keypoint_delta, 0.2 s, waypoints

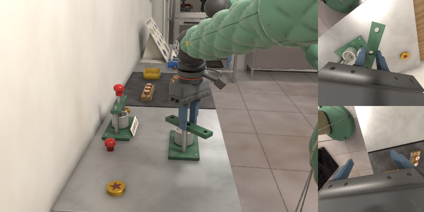R 206 280 1099, 0 100 0, -100 0 8, 110. L 83 349 726, 0 100 0, -73 0 -68, 30. Camera 491, 0 38 92, 100 -1 0

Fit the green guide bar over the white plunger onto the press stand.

R500500500 L501483519504499513496499489
